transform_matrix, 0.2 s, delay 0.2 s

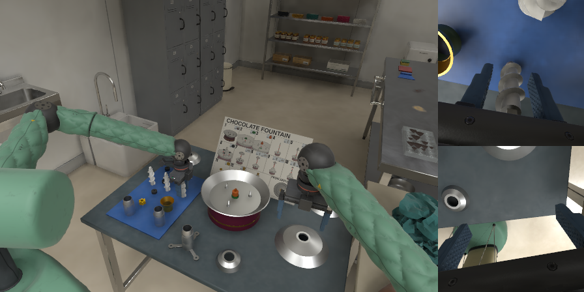R 553 -440 273, 0 0 -100, 0 -100 0, 110. L 761 57 46, 0 0 -100, 100 -9 0, 47. Base. Camera -77 -417 885, 79 29 -54, 36 -93 3
right matrix: 1.000 0.000 -0.002 0.553 0.000 -1.000 0.000 -0.440 -0.002 0.000 -1.000 0.273; gripper: 0.110
left matrix: 0.088 0.996 -0.003 0.761 0.996 -0.088 -0.002 0.057 -0.002 -0.003 -1.000 0.046; gripper: 0.047
base: 0.000 0.000 0.000

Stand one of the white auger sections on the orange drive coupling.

right matrix: 1.000 0.000 -0.002 0.553 0.000 -1.000 -0.001 -0.440 -0.002 0.001 -1.000 0.273
left matrix: 0.088 0.996 -0.003 0.761 0.996 -0.088 -0.001 0.057 -0.001 -0.003 -1.000 0.045; gripper: 0.007
